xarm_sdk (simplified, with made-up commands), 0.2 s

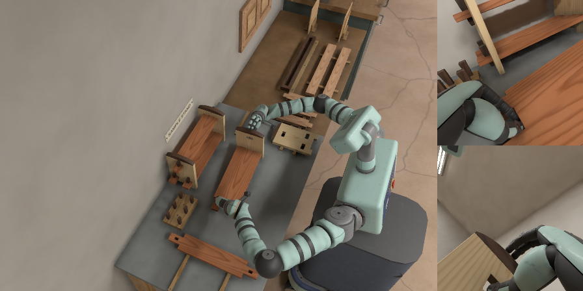R 570 -75 1010, 0 100 -10, -2 10 99, 49, tips 13 8 105, 17 70 105, 3 70 106. L 565 209 839, 0 -43 -90, -100 0 0, 0, tips 13 -32 104, 13 -47 106, 5 -36 62. Base. Camera 197 963 2363, 28 -54 -80, -90 -43 -3
right.set_servo_cartesian([570.2, -74.7, 1009.8, 95.7, 1.1, -179.9])
right.set_gripper_position(520)
right.move_thumb(12.5, 8.3, 104.6)
right.move_index(17.5, 70.2, 105.4)
right.move_middle(3.2, 70.2, 105.5)
left.set_servo_cartesian([564.8, 209.0, 838.7, 179.9, -25.2, -89.8])
left.set_gripper_position(0)
left.move_thumb(13.0, -31.5, 104.1)
left.move_index(13.4, -47.3, 105.8)
left.move_middle(5.1, -36.2, 62.5)
base.move(0.0, 0.0, 0.0)

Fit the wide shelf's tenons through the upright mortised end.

right.set_servo_cartesian([569.9, -80.2, 1010.0, 95.7, 1.1, -179.9])
right.set_gripper_position(512)
right.move_thumb(12.5, 9.3, 104.6)
right.move_index(17.5, 70.0, 105.4)
left.set_servo_cartesian([565.6, 210.8, 842.0, 179.9, -25.1, -89.8])
left.move_thumb(12.7, -29.8, 104.4)
left.move_index(12.7, -48.1, 105.3)
left.move_middle(5.0, -36.1, 62.5)
base.move(0.0, -0.2, 0.0)
